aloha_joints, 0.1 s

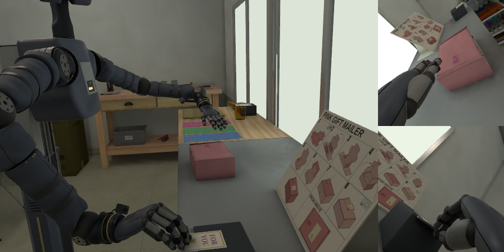R joints 5 80 -69 92 -71 -76 156, 432 -560 79, 81 -32 -50, 49 -10 87, 0, tips 15 42 124, 21 55 125, 4 55 126, -12 52 122, -27 51 109. L joints 52 50 -61 78 111 -56 -65, 572 225 98, 6 -20 -98, -31 93 -21, 30, tips 56 -104 75, 27 -143 96, 4 -154 102, -18 -145 98, -40 -123 85. Torso joints 738. Base. Camera 444 -1100 442, 3 97 -22, 100 -4 -6
[0.907, 0.880, -1.060, 1.367, 1.938, -0.971, -1.130, 0.31, 0.056, -0.104, 0.075, 0.027, -0.143, 0.096, 0.004, -0.154, 0.102, -0.018, -0.145, 0.098, -0.040, -0.123, 0.085, 0.086, 1.393, -1.204, 1.614, -1.242, -1.333, 2.717, 0.00, 0.015, 0.042, 0.124, 0.021, 0.055, 0.125, 0.004, 0.055, 0.126, -0.012, 0.052, 0.122, -0.027, 0.051, 0.109, 0.738, 0.000, 0.000, 0.000]

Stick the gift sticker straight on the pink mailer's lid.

[0.908, 0.879, -1.061, 1.367, 1.937, -0.971, -1.129, 0.31, 0.056, -0.103, 0.075, 0.027, -0.143, 0.096, 0.004, -0.154, 0.102, -0.018, -0.145, 0.097, -0.040, -0.123, 0.085, 0.086, 1.390, -1.204, 1.610, -1.243, -1.331, 2.720, 0.00, 0.017, 0.056, 0.118, 0.020, 0.047, 0.122, 0.005, 0.049, 0.123, -0.012, 0.047, 0.120, -0.027, 0.052, 0.109, 0.737, 0.000, 0.000, 0.000]
